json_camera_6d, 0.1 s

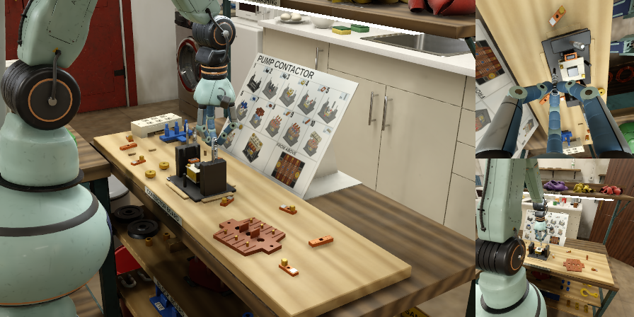R -54 -46 1328, 0 93 37, -98 -8 20, 9, tips 0 -12 146, 11 6 146, -11 6 146. Base. Camera 589, 0 -93 -37
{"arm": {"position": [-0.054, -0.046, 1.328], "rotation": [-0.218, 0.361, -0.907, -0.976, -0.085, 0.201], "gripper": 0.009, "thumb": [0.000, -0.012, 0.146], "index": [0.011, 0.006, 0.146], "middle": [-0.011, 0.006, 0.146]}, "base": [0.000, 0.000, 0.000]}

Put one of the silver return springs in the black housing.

{"arm": {"position": [-0.053, -0.042, 1.329], "rotation": [-0.218, 0.353, -0.910, -0.976, -0.076, 0.204], "gripper": 0.000, "thumb": [0.000, -0.005, 0.143], "index": [0.000, 0.001, 0.140], "middle": [0.000, 0.001, 0.141]}, "base": [0.000, 0.000, 0.000]}
